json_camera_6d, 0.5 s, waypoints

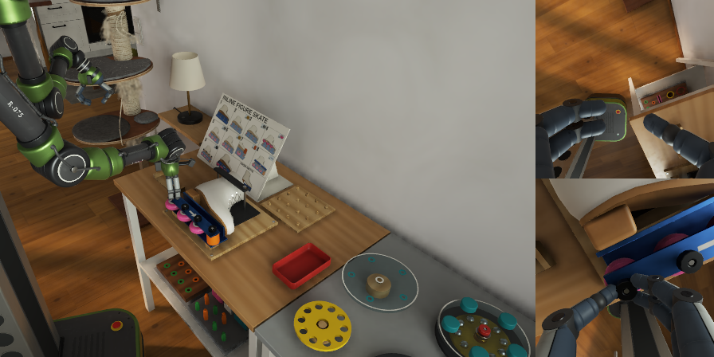R -327 53 1433, -2 86 51, 36 48 -80, 14, tips 0 -16 144, 12 15 146, -12 16 146. L -690 -300 1675, -3 83 56, 98 -10 19, 38, tips 0 28 129, 12 -27 131, -12 -27 130. Base. Camera 960, 3 -83 -56
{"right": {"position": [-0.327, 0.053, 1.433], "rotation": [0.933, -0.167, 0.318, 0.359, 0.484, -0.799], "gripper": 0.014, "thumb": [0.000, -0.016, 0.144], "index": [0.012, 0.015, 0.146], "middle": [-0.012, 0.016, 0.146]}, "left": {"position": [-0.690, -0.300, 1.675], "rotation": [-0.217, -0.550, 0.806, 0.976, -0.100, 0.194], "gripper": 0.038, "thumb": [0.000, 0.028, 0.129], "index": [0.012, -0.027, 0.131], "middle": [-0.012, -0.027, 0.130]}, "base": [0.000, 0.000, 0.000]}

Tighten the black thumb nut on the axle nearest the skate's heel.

{"right": {"position": [-0.325, 0.052, 1.432], "rotation": [0.962, 0.176, -0.206, -0.267, 0.487, -0.832], "gripper": 0.000, "thumb": [0.000, 0.012, 0.129], "index": [0.012, -0.009, 0.135], "middle": [-0.012, -0.008, 0.135]}, "left": {"position": [-0.690, -0.300, 1.674], "rotation": [-0.217, -0.552, 0.805, 0.976, -0.100, 0.194], "gripper": 0.039, "thumb": [0.000, 0.028, 0.129], "index": [0.012, -0.027, 0.131], "middle": [-0.012, -0.027, 0.130]}, "base": [0.000, 0.000, 0.000]}
